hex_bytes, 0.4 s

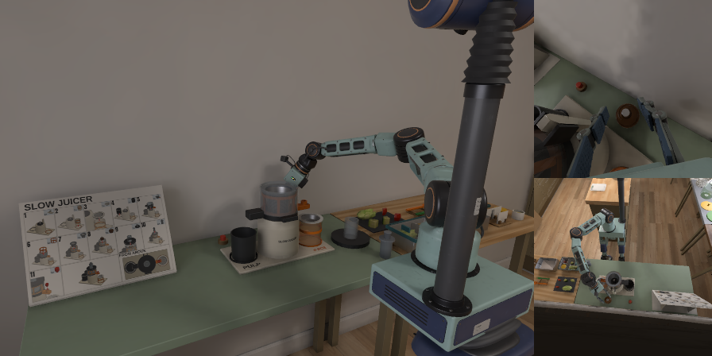R 33 526 1403, -56 81 17, 29 0 96, 64. Base. Camera 1401, 0 29 96, 100 -1 0

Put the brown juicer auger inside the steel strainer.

7C8801853800800800890800800800
